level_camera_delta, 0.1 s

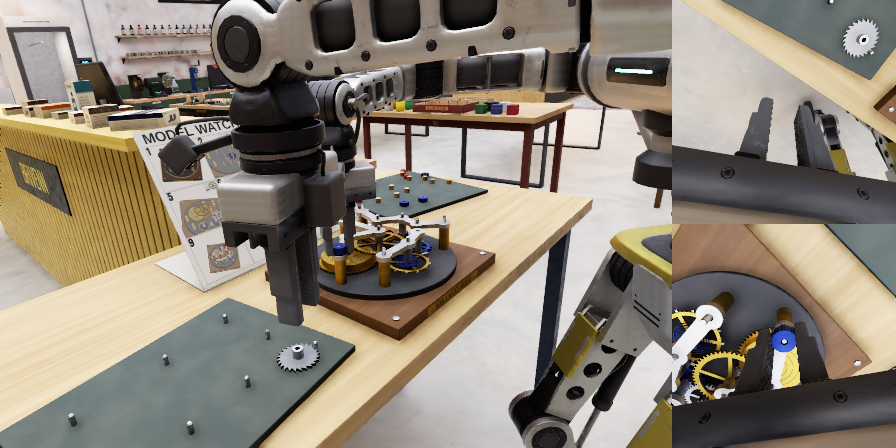R -15 268 613, 0 100 0, -97 0 -26, 21. L -47 196 334, 0 100 0, 39 0 92, 22. Base. Camera 363, -3 36 93, 100 7 0

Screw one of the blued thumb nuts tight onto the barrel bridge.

R501500501500500500515 L500500500500500500500 B500500500
